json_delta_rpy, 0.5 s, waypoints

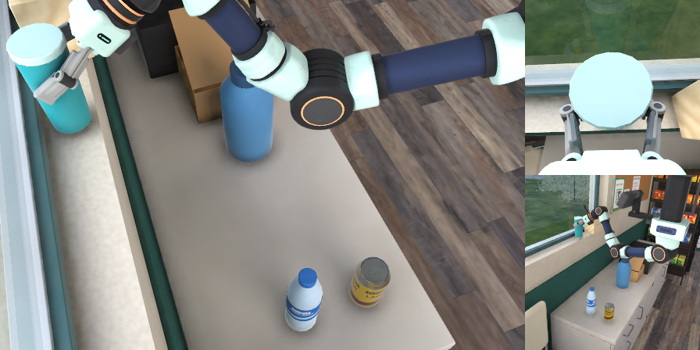R 698 -180 529, 82 -1 -57, -1 -100 0, 63. Camera 597 378 992, -20 -54 -82, -94 35 0

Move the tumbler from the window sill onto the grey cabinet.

{"arm": {"position": {"x": -110.3, "y": -6.5, "z": -18.9}, "rotation": {"roll": 0.0, "pitch": 0.0, "yaw": -3.1}, "grip": 0.56}}
